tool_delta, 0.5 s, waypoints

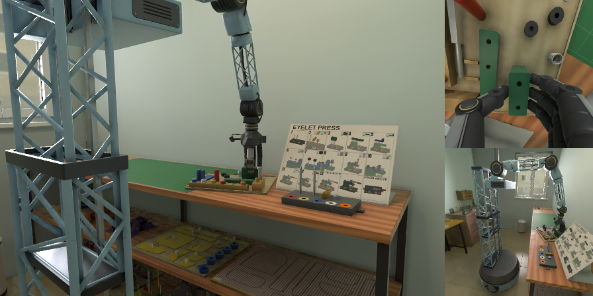R 132 270 1395, 1 100 3, 22 -3 97, 32, tips 0 -29 176, 30 26 178, 0 26 178, -30 26 178. Base. Camera 332, 0 12 99, 100 1 0

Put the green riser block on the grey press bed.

R499502456500500500483t500533486i500483494m500483495r500483494
